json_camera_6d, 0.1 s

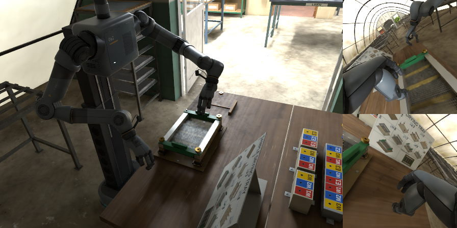R -115 213 1102, 7 82 56, 69 37 -62, 40, tips 17 19 123, 26 75 125, 6 75 125, -13 40 67. L 158 -22 1263, -6 89 45, 33 -41 85, 41, tips 16 -18 124, 26 -75 125, 6 -76 125, -13 -40 66. Base. Camera 893, -6 -82 -57
{"right": {"position": [-0.115, 0.213, 1.102], "rotation": [0.722, -0.429, 0.544, 0.689, 0.369, -0.623], "gripper": 0.040, "thumb": [0.017, 0.019, 0.123], "index": [0.026, 0.075, 0.125], "middle": [0.006, 0.075, 0.125], "ring": [-0.013, 0.040, 0.067]}, "left": {"position": [0.158, -0.022, 1.263], "rotation": [-0.943, -0.201, 0.264, 0.326, -0.413, 0.851], "gripper": 0.041, "thumb": [0.016, -0.018, 0.124], "index": [0.026, -0.075, 0.125], "middle": [0.006, -0.076, 0.125], "ring": [-0.013, -0.040, 0.066]}, "base": [0.000, 0.000, 0.000]}

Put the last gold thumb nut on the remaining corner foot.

{"right": {"position": [-0.116, 0.213, 1.102], "rotation": [0.722, -0.428, 0.544, 0.689, 0.369, -0.624], "gripper": 0.040, "thumb": [0.017, 0.018, 0.124], "index": [0.026, 0.076, 0.125], "middle": [0.006, 0.075, 0.125], "ring": [-0.013, 0.040, 0.067]}, "left": {"position": [0.192, -0.052, 1.311], "rotation": [-0.992, -0.100, 0.080, 0.116, -0.435, 0.893], "gripper": 0.041, "thumb": [0.016, -0.018, 0.124], "index": [0.026, -0.075, 0.125], "middle": [0.006, -0.076, 0.125], "ring": [-0.013, -0.040, 0.066]}, "base": [0.000, 0.000, 0.000]}
